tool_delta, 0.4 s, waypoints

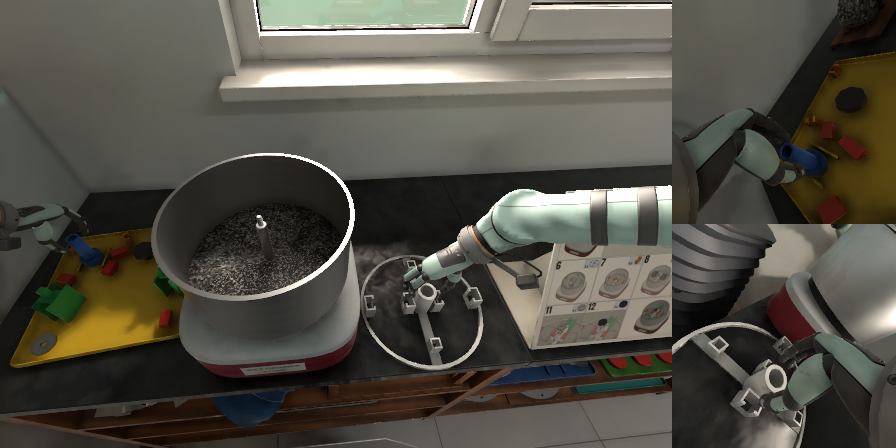R 181 491 268, 0 100 0, -100 0 -9, 50, tips 13 8 105, 17 70 106, 3 70 105. L -539 482 373, 0 100 0, -16 0 -99, 36, tips 13 -15 104, 18 -64 105, 3 -64 105. Base. Camera 563, 1 75 66, 100 -1 0

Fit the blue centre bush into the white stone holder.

R500500521500500501499t500501500i500499500m500501500 L500500500500500501501t500501500i500500500m500500500 B500500500
